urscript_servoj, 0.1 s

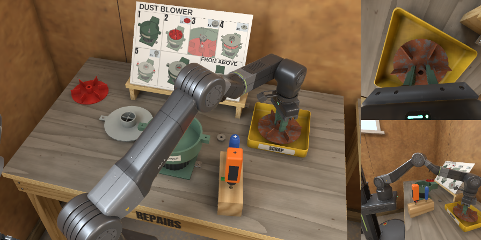R joints 29 69 32 0 79 -151, 663 -415 40, 0 0 -100, 86 52 0, 26. Torso joints 437. Base. Camera -324 -365 997, 68 22 -70, 28 -96 -3
servoj([0.5128, 1.1957, 0.5595, -0.0016, 1.3849, -2.6280])
rq_move(196)
set_torso([0.437])
set_base([0.000, 0.000, 0.0000])

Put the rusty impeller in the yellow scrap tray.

servoj([0.5132, 1.2078, 0.5723, -0.0016, 1.3585, -2.6282])
rq_move(254)
set_base([0.000, 0.000, 0.0005])
